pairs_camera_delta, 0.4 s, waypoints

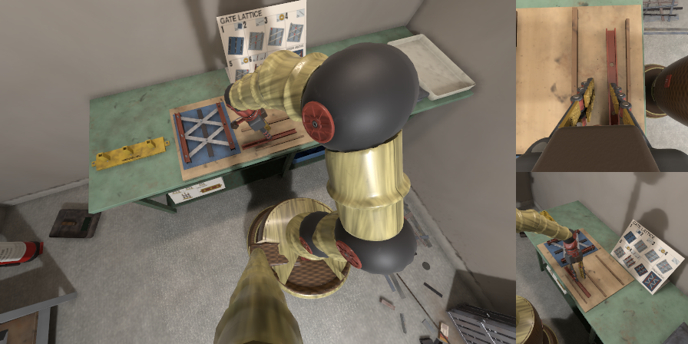R 42 -182 789, 38 19 90, 35 87 -33, 32. Base. Camera 711, 0 -36 -93

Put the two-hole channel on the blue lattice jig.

position x=+0 y=-3 z=-12 rotation rx=+0.2 ry=-0.1 rz=+0.0 grip=-1
